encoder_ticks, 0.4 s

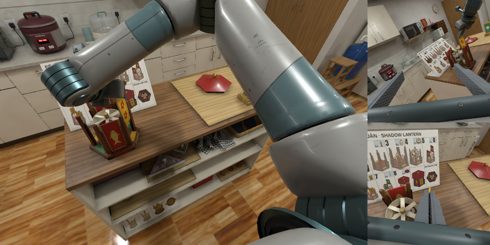R joints 112 11 -110 112 -117 99 126, 664 -64 241, 70 -36 -62, -46 -89 0, 3. L joints -3 41 54 119 -69 78 -52, 464 475 292, 75 -66 -7, -64 -70 -31, 128. Torso joints 722. Base. Head -28 45. Camera 126 -35 580, 63 -33 -70, -46 -89 0
3326,2173,796,3318,713,3169,3486,3,2011,2509,2666,3398,1263,2933,1454,128,722,0,0,2048,1735,2555

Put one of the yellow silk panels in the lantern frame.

3257,2158,750,3318,651,3157,3536,0,2010,2508,2666,3398,1263,2933,1453,128,723,0,0,2048,1735,2555
